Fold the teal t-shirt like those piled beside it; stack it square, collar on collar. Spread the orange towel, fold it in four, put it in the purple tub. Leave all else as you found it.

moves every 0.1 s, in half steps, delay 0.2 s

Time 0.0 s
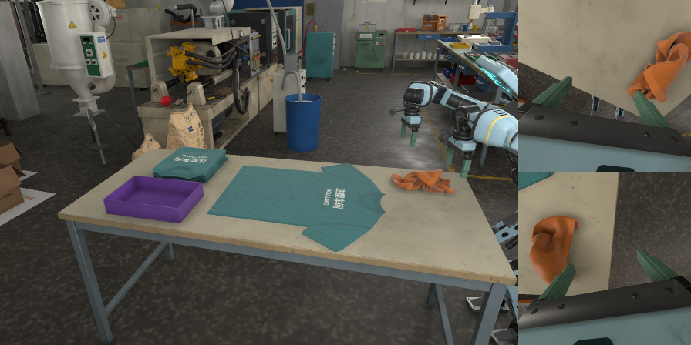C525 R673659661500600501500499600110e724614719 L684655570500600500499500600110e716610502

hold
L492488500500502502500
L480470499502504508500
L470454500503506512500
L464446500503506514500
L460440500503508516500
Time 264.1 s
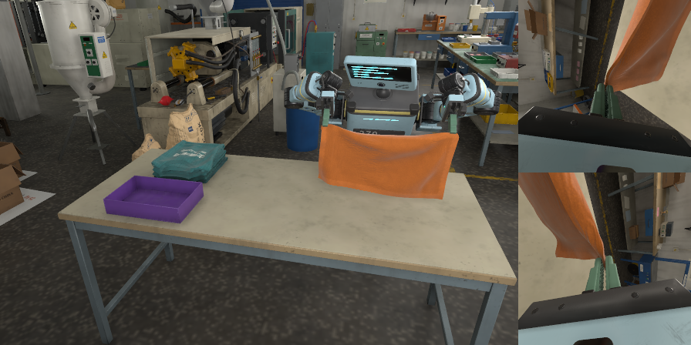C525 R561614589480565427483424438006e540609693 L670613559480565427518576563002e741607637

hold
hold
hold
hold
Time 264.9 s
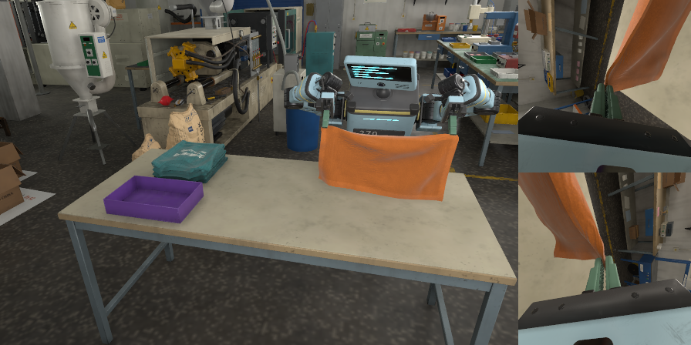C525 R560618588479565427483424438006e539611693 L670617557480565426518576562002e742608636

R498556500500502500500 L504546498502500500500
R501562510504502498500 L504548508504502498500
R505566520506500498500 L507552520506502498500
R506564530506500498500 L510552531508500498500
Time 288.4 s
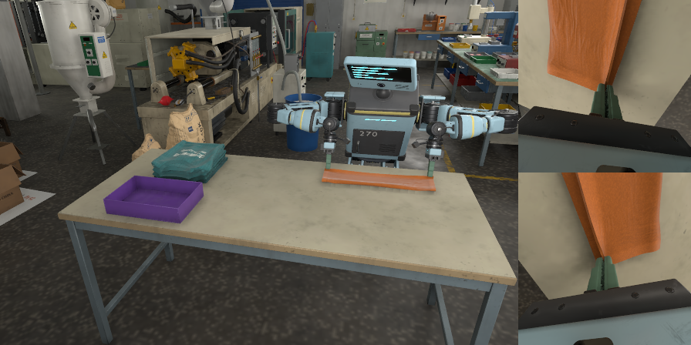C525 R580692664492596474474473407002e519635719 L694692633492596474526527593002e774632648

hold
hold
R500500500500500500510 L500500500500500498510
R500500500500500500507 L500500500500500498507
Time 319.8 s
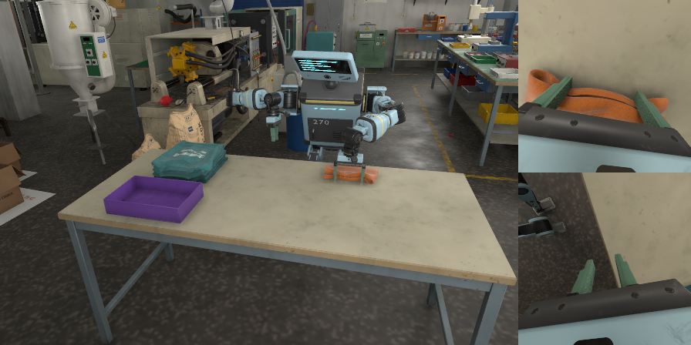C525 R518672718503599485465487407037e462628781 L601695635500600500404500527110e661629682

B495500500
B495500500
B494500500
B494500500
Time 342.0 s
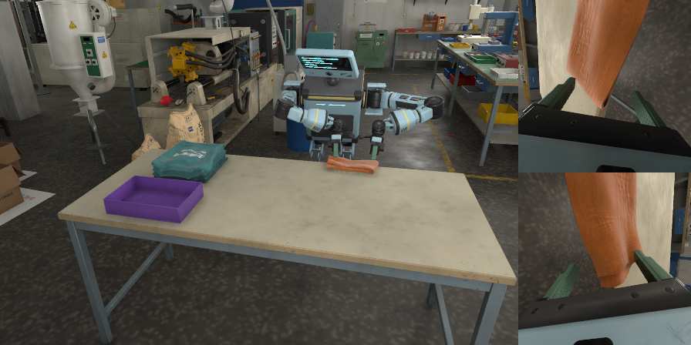C525 R596696694486565425482424437099e531635739 L641695680472564429518576562099e729637727

R502504502490500503496 L500502500496500502496e500500500
R502504500490500503500 L500502498496500502500e500500500
R502506500488500503500 L500502498496500502500e500500500
R500506500488500503500 L500502498496500502500
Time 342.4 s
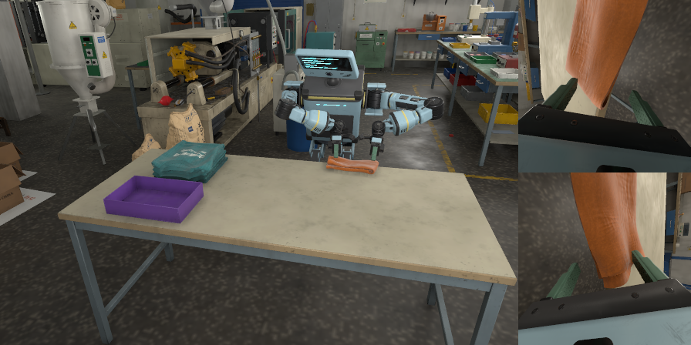C525 R597697694485558420485418444092e534635739 L642696679472562427517578560092e729637727

R500506500488500503493 L498500496496500502494
R498506498486502505500 L498500496496500500500
R500504498486500505488 L498500496496500500491
R500504498486500503500 L498498494496500502500
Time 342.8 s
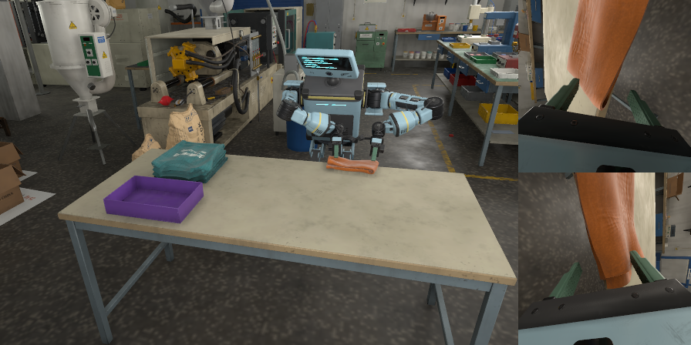C525 R596698694483550415486414451085e537637738 L641696679471560425516580558086e729638727

R498504498488500503489 L498498492496500502493
R498504496488500503500 L498498492
R498502494490500503489 L498498492498500500493
R498500494 L498498492
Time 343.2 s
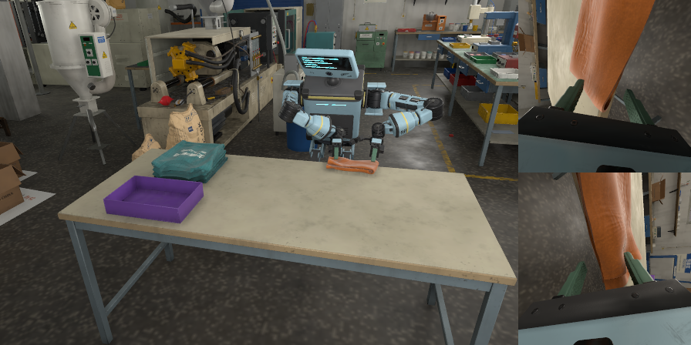C525 R596699693482541411489409461062e539639738 L641696678471558424516582555070e729638727

R496498494500500500491 L498498494500500500495
R496496494 L498498494
R496496494 L498498496
L498498498
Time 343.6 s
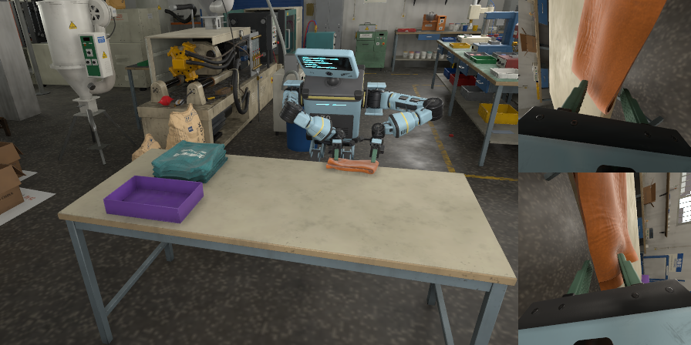C525 R596698692482536409490407465043e539639738 L641696676471557423516582555058e728638726

hold
hold
hold
R498500498502502500497 L500500500500500500497
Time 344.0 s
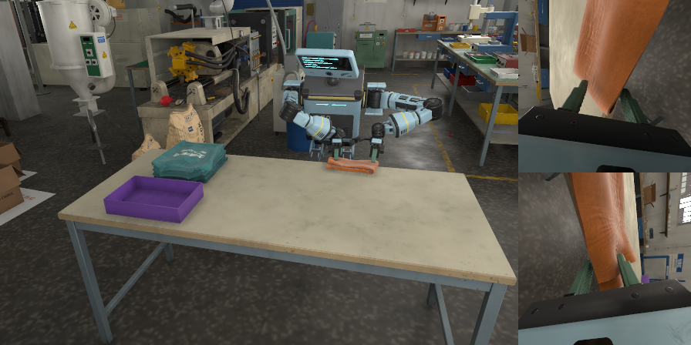C525 R596698692482537409490407464043e539639738 L640695676471557423516582555058e728638726

R498498498500502500496 L500500500500500500493
R500498500500500500500 L500498502
R500498502502500500497 L502498502500500500496
hold
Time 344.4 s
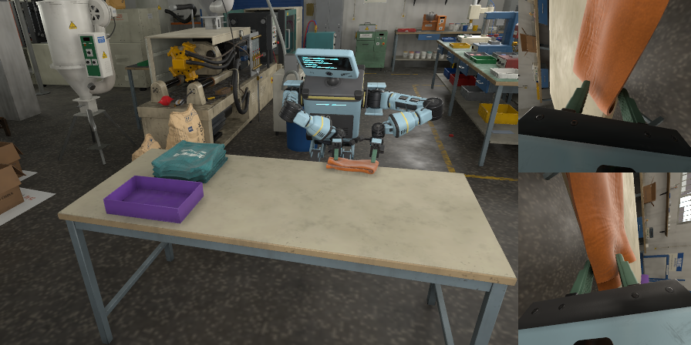C525 R596697692481537409490407464037e539638738 L640695676471557423516582555047e728638726

R500498502500500500496 L500498502500500500496
R500498502 L500498502
R500498502500500498497 L500498502500500500495
R500496502 L502498502
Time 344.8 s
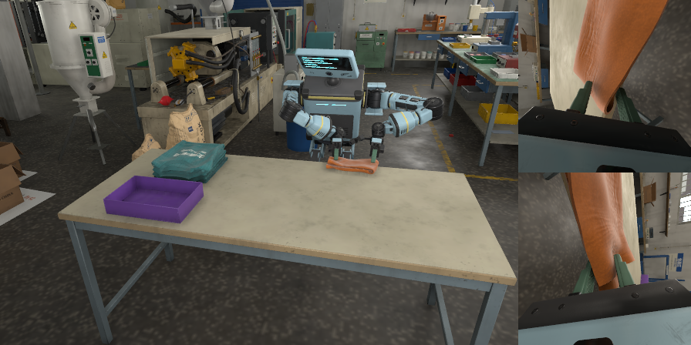C525 R596696692481537409490407464033e539638738 L641695676471557423516582555043e728638726

R500496502502500500496 L502498504500500500494
L502500504
R502498502500500500495 L500500504500500500492
R502496502 L500500504
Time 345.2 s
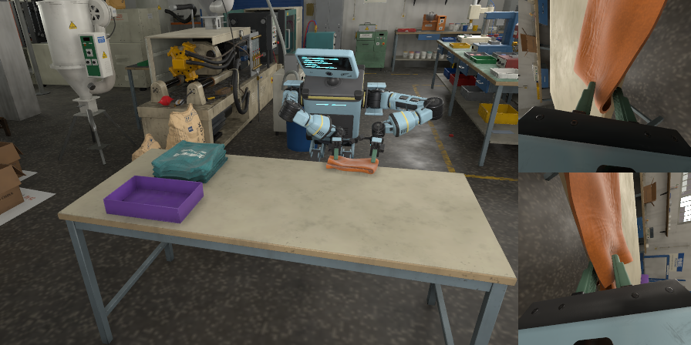C525 R596696692481538409490407464027e538637738 L641694677471557423516582555033e729638727

R502496502500500500495 L500500504500500500494
R500496502 L502502504
R500498502502500500495 L502502504502500500494
R500498502
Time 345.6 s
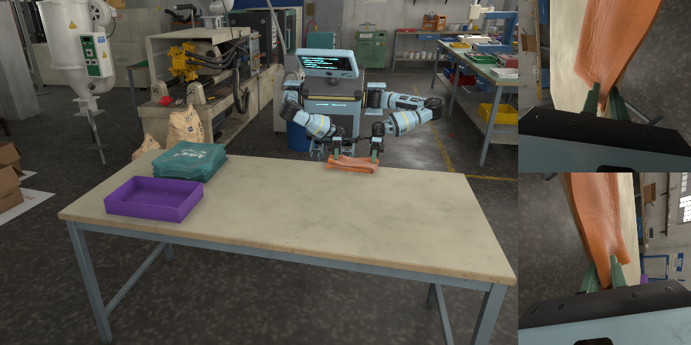C525 R596695692481537409490407464019e538637738 L641694678471557423516582555019e729638727

L500500504500500500500
hold
hold
hold
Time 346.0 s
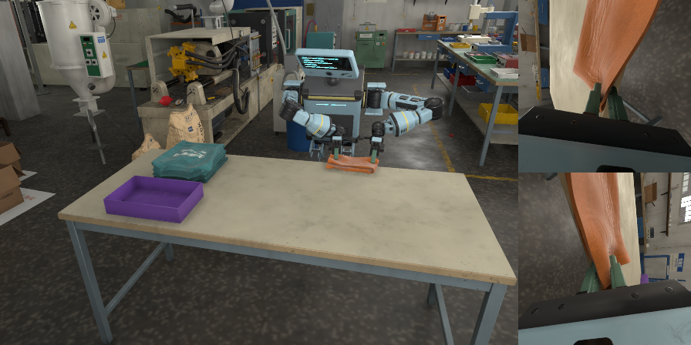C525 R596694693481538409490408463017e538637738 L641694678471557423516582555014e729638727

R500500500500500500490 L502502500500500500493
L502502500500500500493
R500500500500500500493 L500500502500500500494
R500500502500500500493 L500502502502500500495
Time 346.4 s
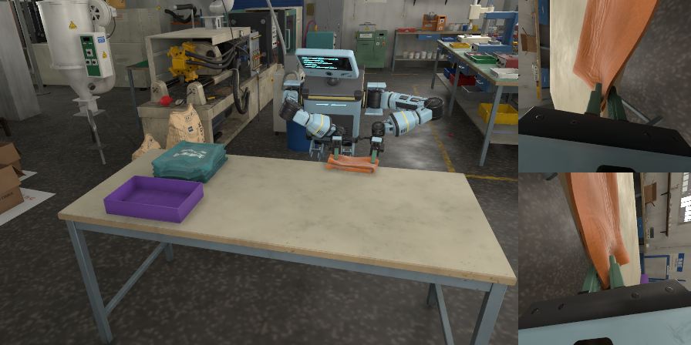C525 R596694693481538409490407463015e538637738 L641694678471557423516582555011e729638727

R500500502500500500493 L500504502502500500495
L502504502502500500495
hold
hold
hold
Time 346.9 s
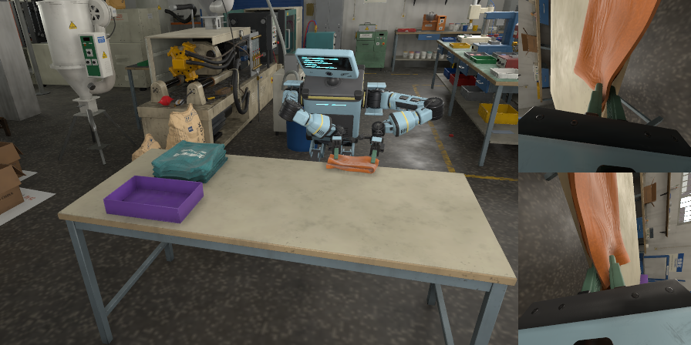C525 R596694693481538409490407464015e538637738 L641694678471557423515582555010e730638728

hold
R500490500 L500494504500500498500
R500478498 L500484502498500500500
R498470498498500498500e494476502 L500476502496500500500
R498468498 L498468500494500500500
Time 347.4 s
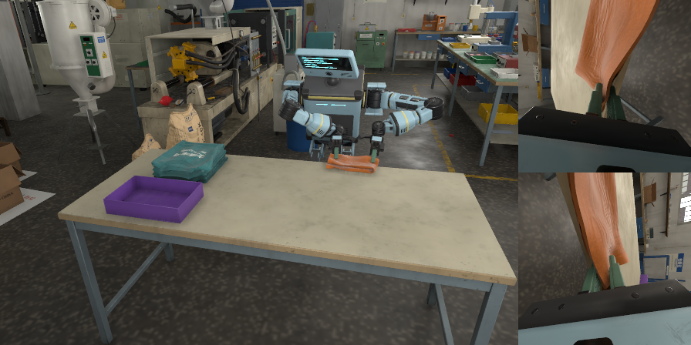C525 R596692693481538409490408463015e538635738 L641692678471557423515582555009e730637728

R496466496 L496464496494500502500
R494464494 L494466494494500502500
R490464491 L490464493494500502500
R488466491 L488464493494500502500e494482494
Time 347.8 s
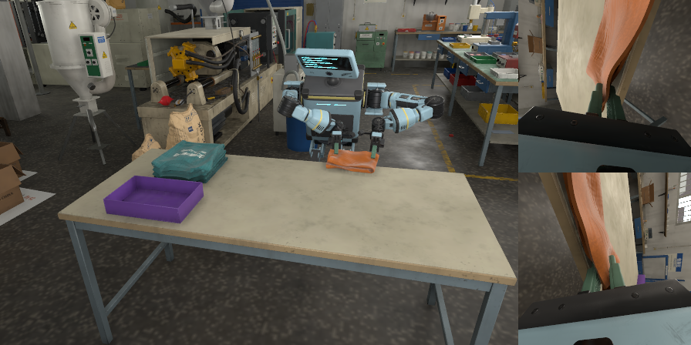C525 R595685692482537409489407464015e536630739 L640686678471554421515584552009e730635728

R487466489 L486466491494500502500
R487466489 L487466487494500502500
R485468489e486474505 L485468487494500502500
R485472489e488476507 L485470487494500502500
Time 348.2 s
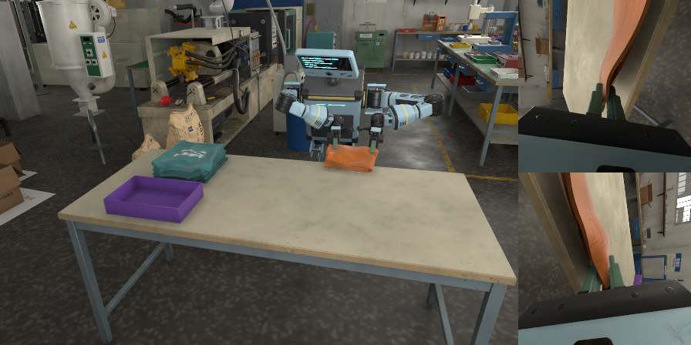C525 R592677689482537409489407464015e532626740 L637678676470551419514586549009e728632727

R485474489 L485474487494500502500
R485480489 L487478489
R492488494 L492488494
hold
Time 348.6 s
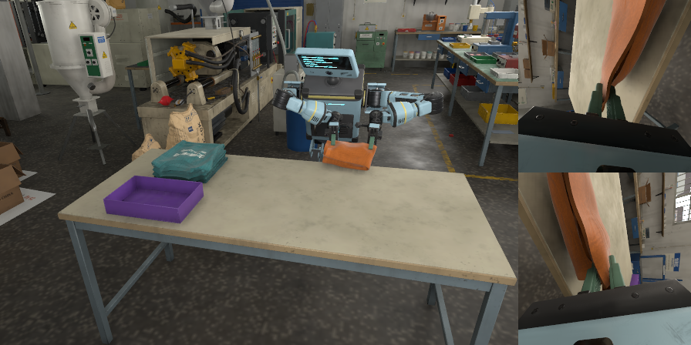C525 R589672687482538409489407464015e528621742 L634672673469548418513588546009e726629724

hold
hold
L500500500498500500500
hold
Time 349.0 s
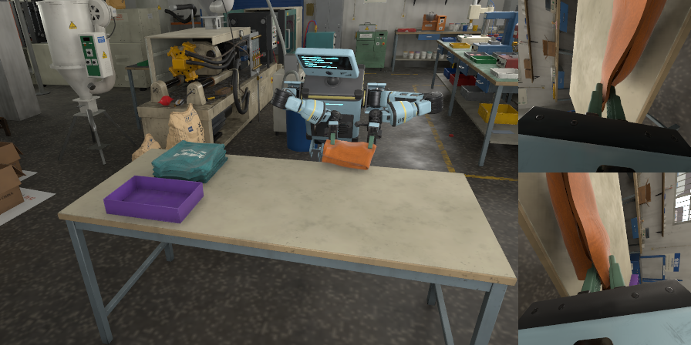C525 R589671687482537409489407464015e528621742 L634672673469548418513588546009e725629724

hold
hold
hold
hold
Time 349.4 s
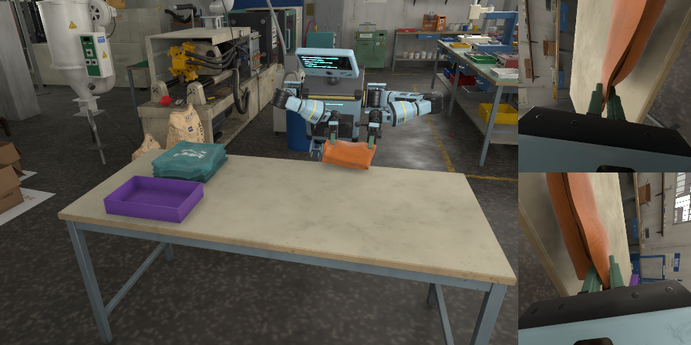C525 R589671687482537409489407464015e528621742 L634672673470548418514588546009e725629724

hold
hold
hold
hold
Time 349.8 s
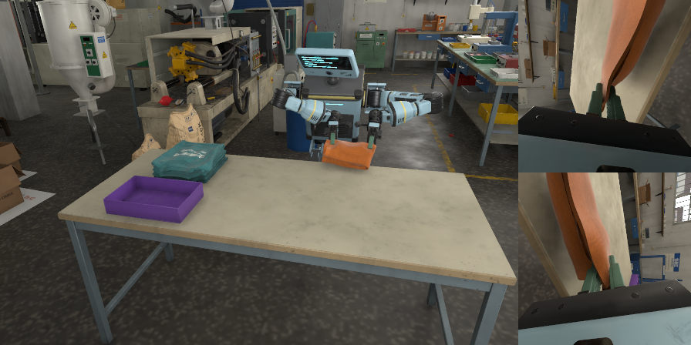C525 R589671687482537409489407464015e528621742 L634672673470548418514588546009e725629724

hold
hold
hold
hold
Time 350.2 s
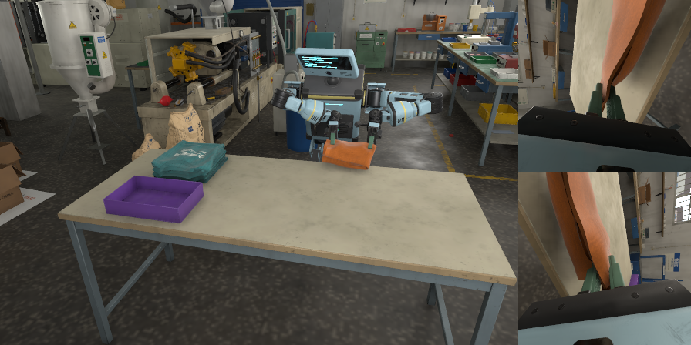C525 R589671687482537409489407464015e528621742 L634672673470548418514588546009e725629724

hold
hold
hold
hold
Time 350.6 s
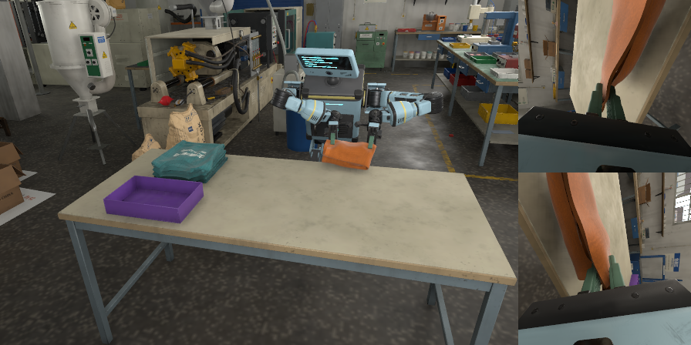C525 R589671687482537409489407464015e528621742 L634672673470548418514588546009e725629724

hold
R490482497 L492482498
R482466493 L482464493496500502500
R476456491502500500500 L476454493
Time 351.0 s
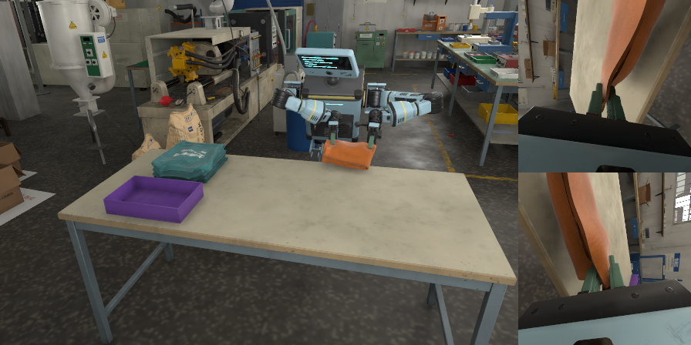C525 R588670686481537409489407464015e527620742 L633670673469548418513588546009e725628724

R472454491 L474452491496500500500
R468450490502500500500e469466522 L470450490496500500500
R466452490e467466524 L466448490494500502500e469468484
R463452488502500498500e463472526 L462450490
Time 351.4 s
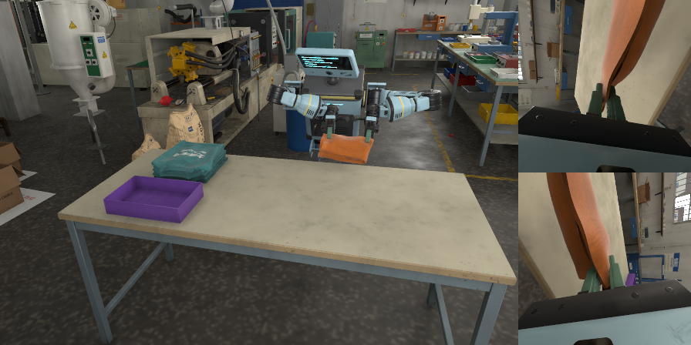C525 R581659684481539410489408462015e520614746 L627659670469546417513589544009e720624721

R459450488502500498500 L459450488496500502500
R455456488 L457456488496500502500
R455458488502500500500 L457456488
R453460488 L452460490
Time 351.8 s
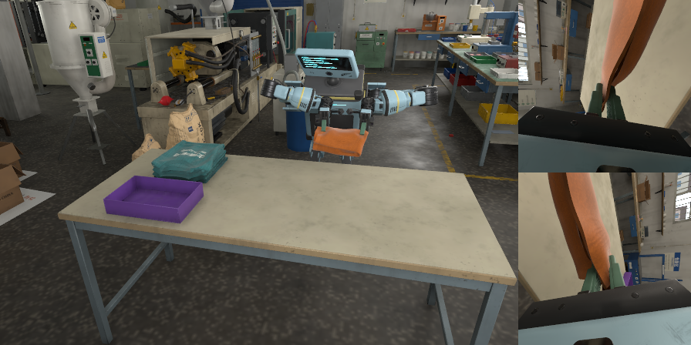C525 R573650682482540410489409461015e511609752 L619650668469544416512590542009e712617717

R448464489 L450464491496500500500
R448466489e464486532 L448466489
R448468489502500500500e464486534 L448468489
R448472491e466492532 L448472491498500502500
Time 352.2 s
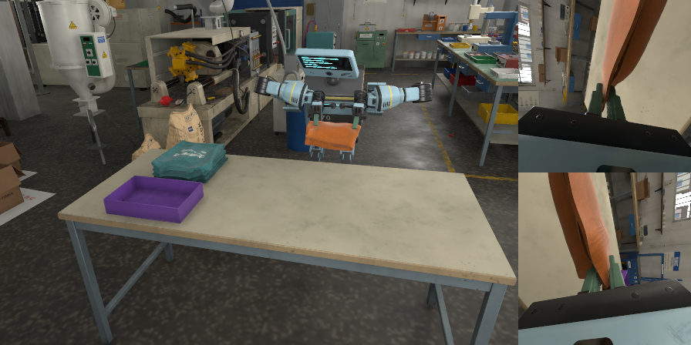C525 R561641679482541411489409460015e503606759 L607641665469542415512591541009e702612713

R448476491e466498530 L450476491
R452480492e471500527 L454480492
R460484492 L460484494
R478492497 L476490497
